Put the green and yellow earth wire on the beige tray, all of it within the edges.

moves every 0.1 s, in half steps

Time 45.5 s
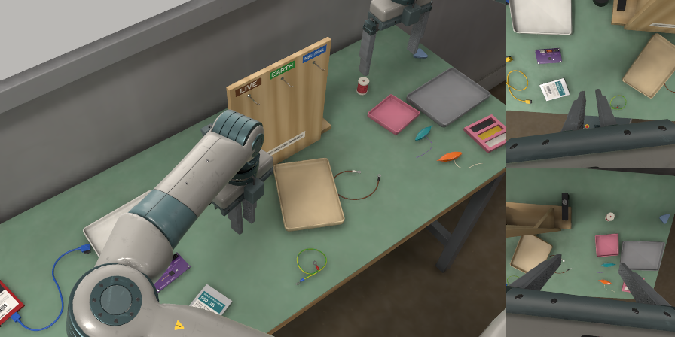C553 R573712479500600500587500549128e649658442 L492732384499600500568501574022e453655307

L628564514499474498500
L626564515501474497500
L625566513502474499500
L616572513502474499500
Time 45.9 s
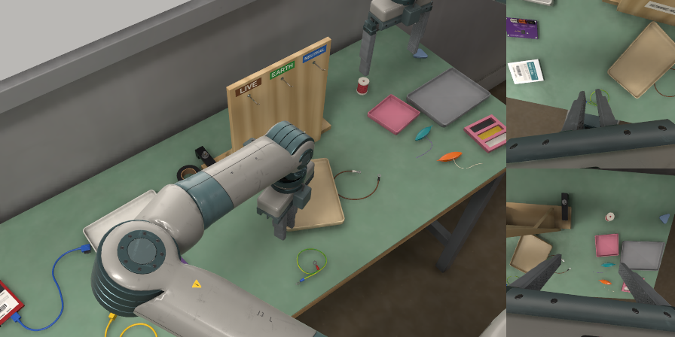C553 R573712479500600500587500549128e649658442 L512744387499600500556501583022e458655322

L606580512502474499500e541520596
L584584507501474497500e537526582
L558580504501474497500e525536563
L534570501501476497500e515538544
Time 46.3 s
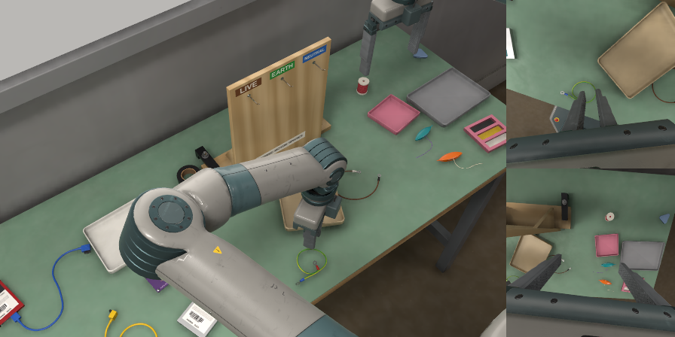C553 R573712479500600500587500549128e649658442 L526757388500600500542500591022e465659336

L515554499502482499500
L506534499502488499500
L504516498
hold
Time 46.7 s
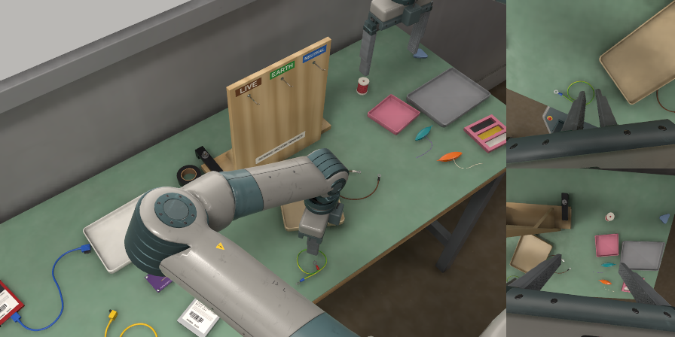C553 R573712479500600500587500549128e649658442 L527763388500600500536500593022e466663339

hold
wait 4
L501496497
hold
hold
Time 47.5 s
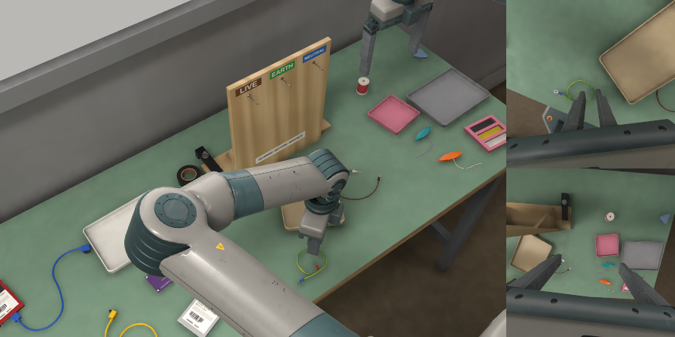C553 R573712479500600500587500549128e649658442 L527763388500600500536500593022e466663339

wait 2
L502500499
L504504500
L505508502
L507508501
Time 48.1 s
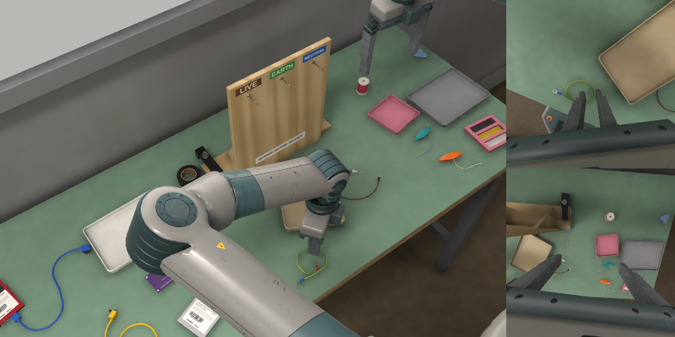C553 R573712479500600500587500549128e649658442 L528764389500600500536500593022e466663340

L507508501
L507508501
L507508501
L507508501
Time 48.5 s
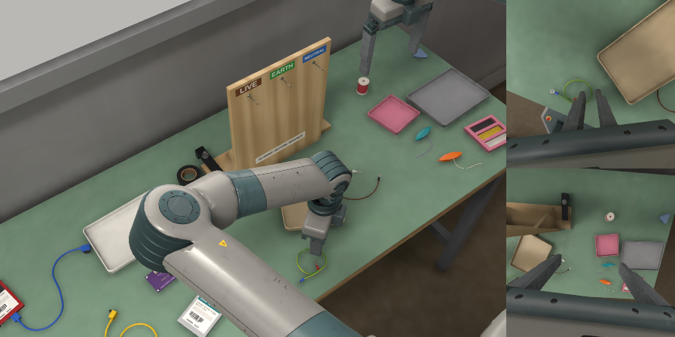C553 R573712479500600500587500549128e649658442 L529766389500600500536500593022e467664342

L507508501
L504510500
L502512499
L501514497
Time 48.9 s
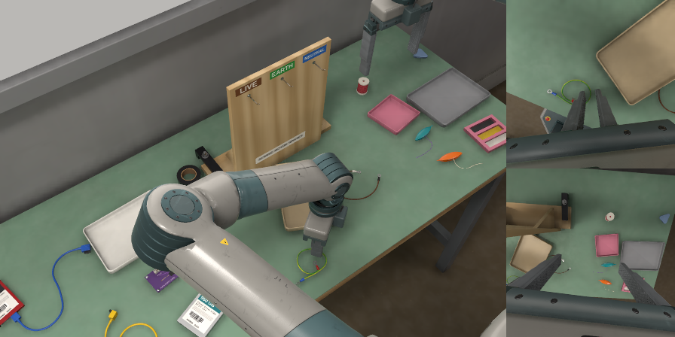C553 R573712479500600500587500549128e649658442 L530768389500600500536500593022e467665343

L501514497
L501514497
L500512500
L500512500
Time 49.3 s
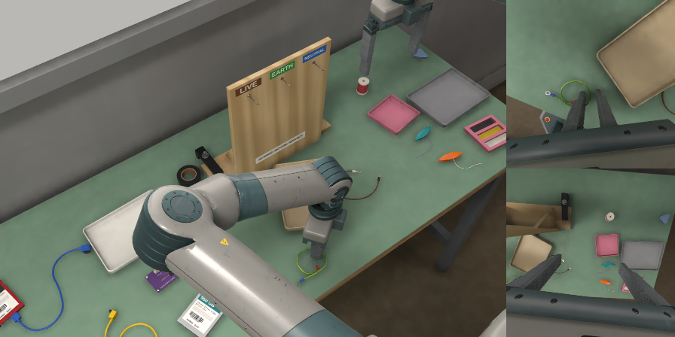C553 R573712479500600500587500549128e649658442 L529770389500600500536500593022e467667343

L500514500
L501514497
L501498497
hold
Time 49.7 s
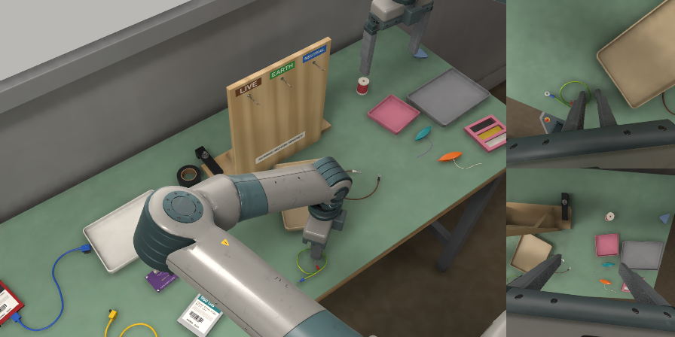C553 R573712479500600500587500549128e649658442 L529771389500600500536500593022e467668344

hold
hold
hold
hold
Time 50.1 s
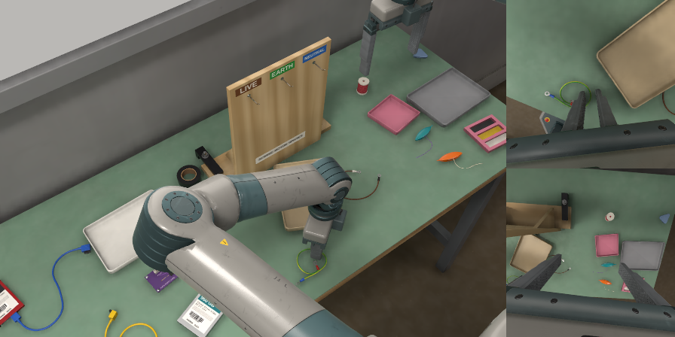C553 R573712479500600500587500549128e649658442 L529771389500600500536500593022e467668344

L501498497500500500478
hold
hold
hold
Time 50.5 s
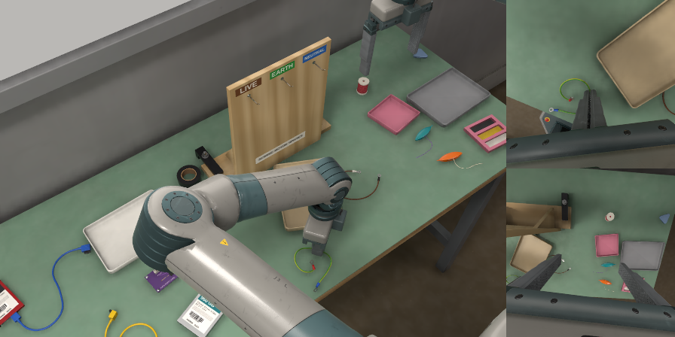C553 R573712479500600500587500549128e649658442 L529771389500600500536500593002e467668344

L502494499500498500500
L502480499503492501500
L500462500504486500500
L500438500506480499500
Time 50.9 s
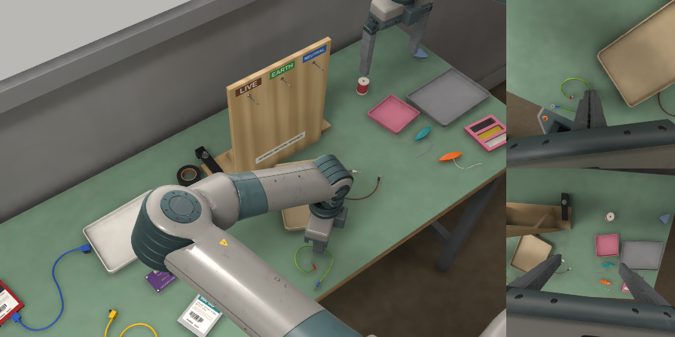C553 R573712479500600500587500549128e649658442 L530767389500600502531498595002e467666343

L500416500506474499500
L501392502506472499500e501434466
L502378513506470499500e509426469
L499380538507470501500
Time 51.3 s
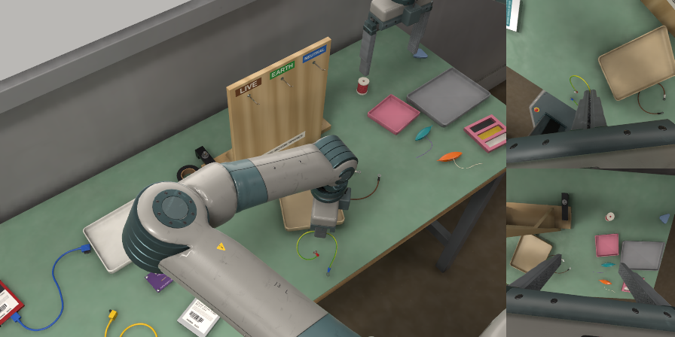C553 R573712479500600500587500549128e649658442 L529750391500600506515494599002e467656337

L497396566507470501500
L496432598506472499500
L496464616508472498500
L495490619509470500500e540506558
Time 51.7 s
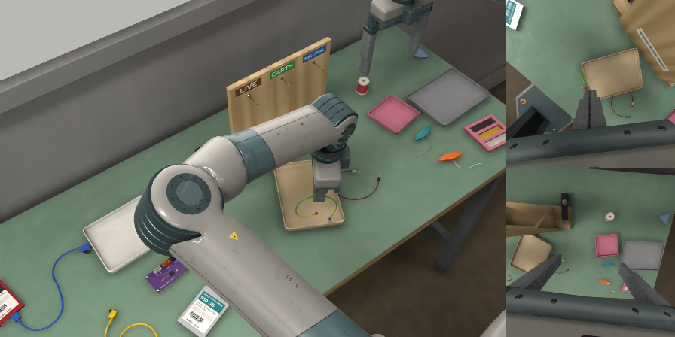C553 R573712479500600500587500549128e649658442 L529739407500600509498491600002e471650340

L496500607510472502500e538508553
L497502584510476502500e534508546
L499502561507482501500e523510533
L499502534
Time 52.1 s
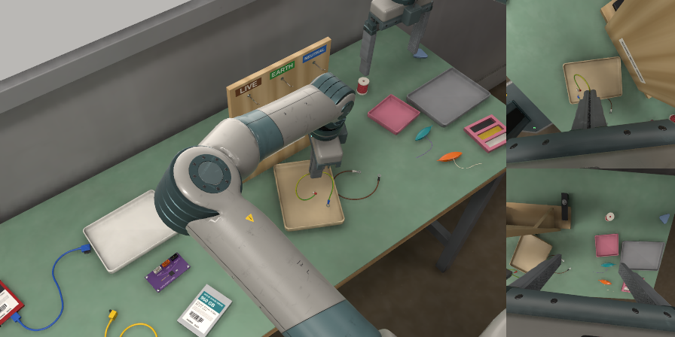C553 R573712479500600500587500549128e649658442 L528739421497599512485487598002e477651348

hold
hold
L500498500502500499500
L499498498
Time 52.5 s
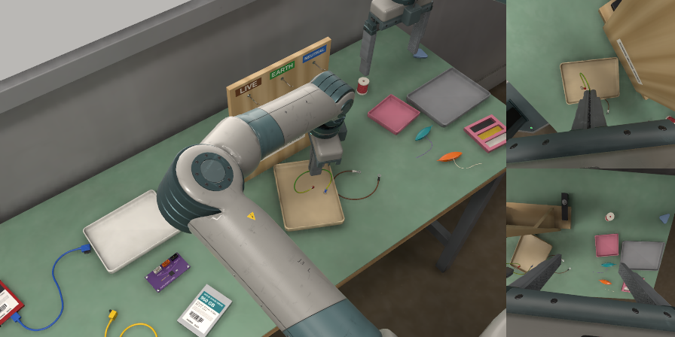C553 R573712479500600500587500549128e649658442 L528739422498599513484487598002e478651349

hold
hold
hold
hold
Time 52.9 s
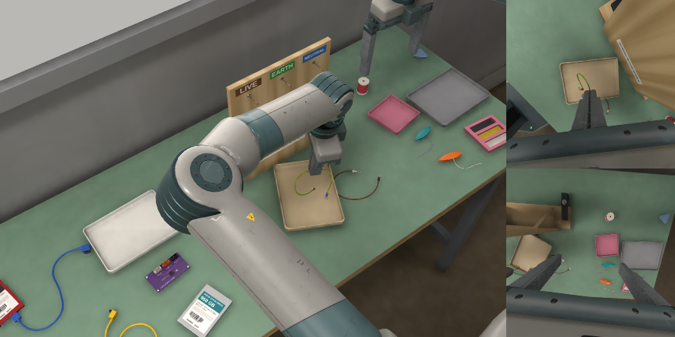C553 R573712479500600500587500549128e649658442 L528739422498599513484486598002e478651349

hold
L499514507
L498530519
L497548530
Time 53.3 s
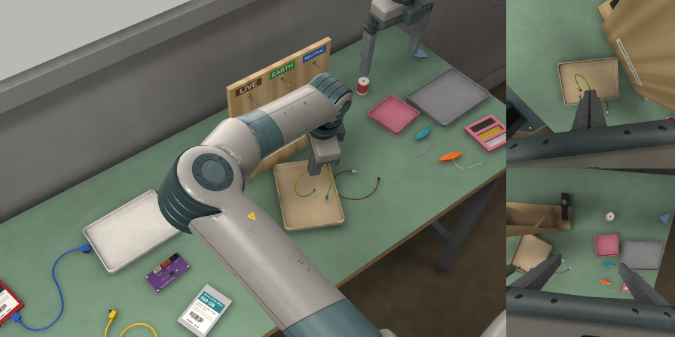C553 R573712479500600500587500549128e649658442 L528742424498599513484487598002e478653350

L496560538
L496568542
L496572542e518552540
L496574538e519550538
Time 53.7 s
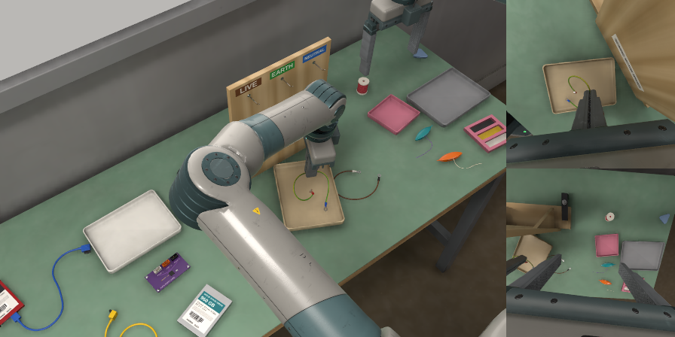C553 R573712479500600500587500549128e649658442 L527754431498599513484487598002e480661356

L496572533
L496566527
L496556520
L497544513
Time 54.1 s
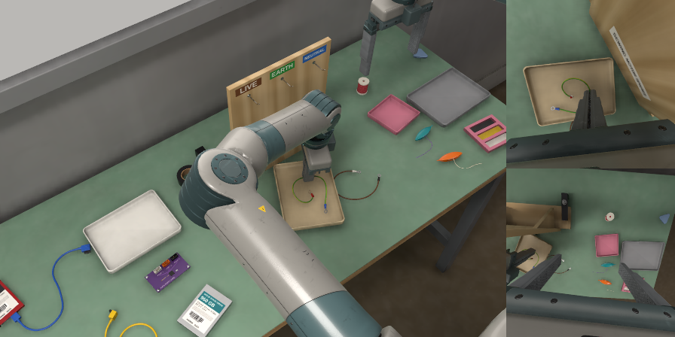C553 R573712479500600500587500549128e649658442 L527765436498599513484487598002e483668361

L497530508
L499516503
L500506500
hold
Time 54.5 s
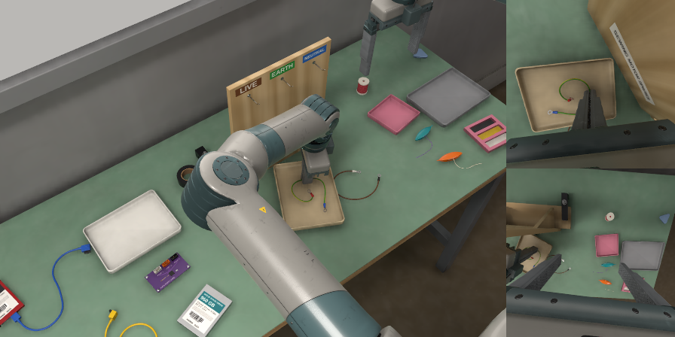C553 R573712479500600500587500549128e649658442 L526768437498599513484486598002e483671362

hold
hold
L501498497500500500518
hold
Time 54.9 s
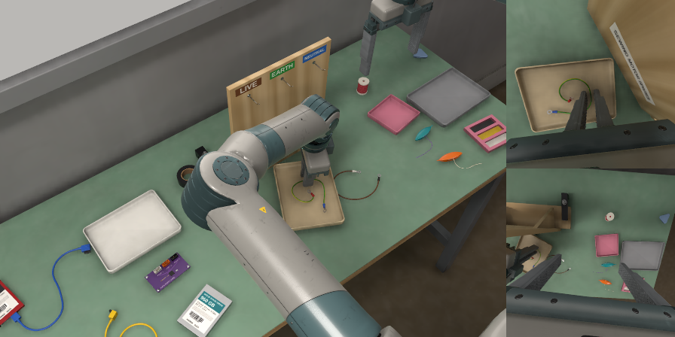C553 R573712479500600500587500549128e649658442 L526768437498599513484486598020e483671362

hold
hold
L499492498
L499482498
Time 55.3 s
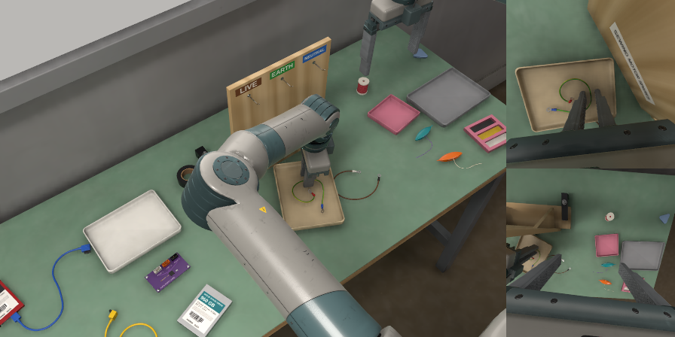C553 R573712479500600500587500549128e649658442 L526768437498599513484487598020e483671362

L499466498
L501448497
L501426493e500460487
L503404483e499444480
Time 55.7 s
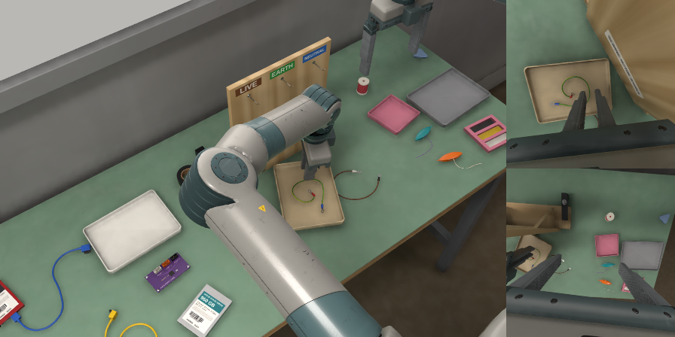C553 R573713479500600500587500549128e649658442 L526759437498599513484486598020e483667360

L506396468
L508398449
L511412441
L509428442
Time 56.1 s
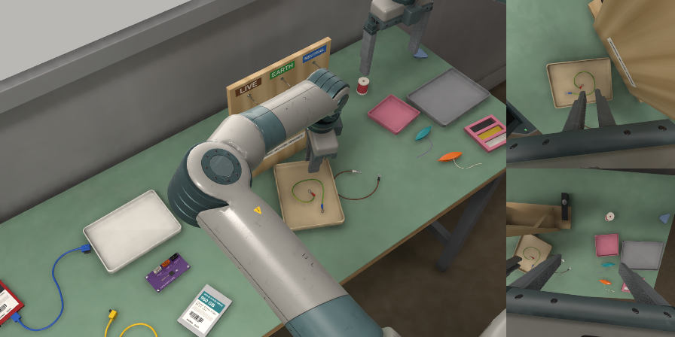C553 R573712479500600500587500549128e649658442 L528743429498599514484486598020e481656354

L506450454
L504472471
hold
hold
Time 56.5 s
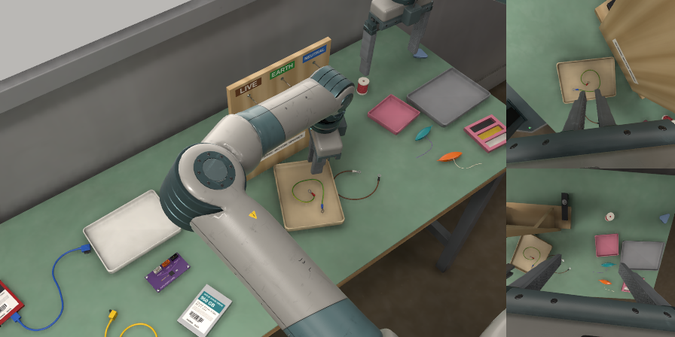C553 R573712479500600500587500549128e649658442 L528738425498599514484486598020e479652350

hold
hold
hold
hold
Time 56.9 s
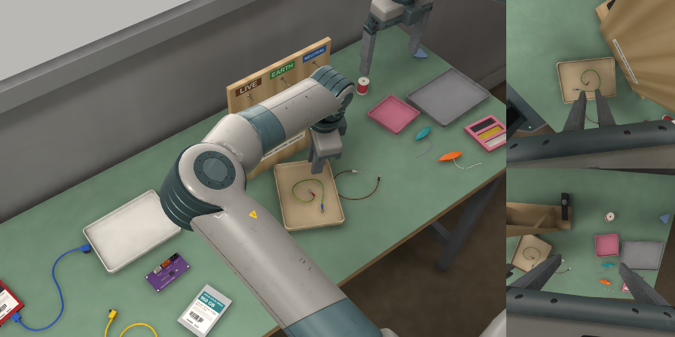C553 R573712479500600500587500549128e649658442 L528738425498599513484486598020e479652350

hold
hold
hold
hold
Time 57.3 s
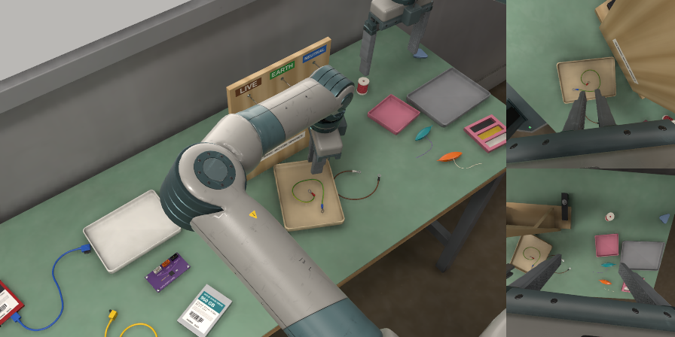C553 R573712479500600500587500549128e649658442 L528738425498599513484487598020e479652350

done
